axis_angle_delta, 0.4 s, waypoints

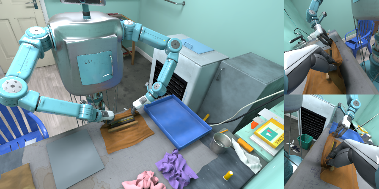R 341 -38 75, -30 7 -95, 19 98 1, 0, tips 15 40 125, 22 50 126, 4 48 125. L 339 142 74, -29 -18 -94, -22 97 -12, 0, tips 15 -41 125, 22 -50 126, 4 -50 125. Base. Camera 945 -253 814, -62 46 -64, 53 84 9

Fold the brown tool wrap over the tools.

right position: 1.1 -1.1 -0.2; rotation: 0.11 0.99 0.00 3.6; thumb: 0.3 2.7 -1.2; index: -0.4 -1.8 -0.9; middle: 0.1 -0.7 -0.4
left position: 1.1 1.4 -0.2; rotation: 0.49 0.85 -0.19 4.5; thumb: 0.3 -2.6 -1.1; index: -0.3 1.9 -0.9; middle: 0.1 0.8 -0.4
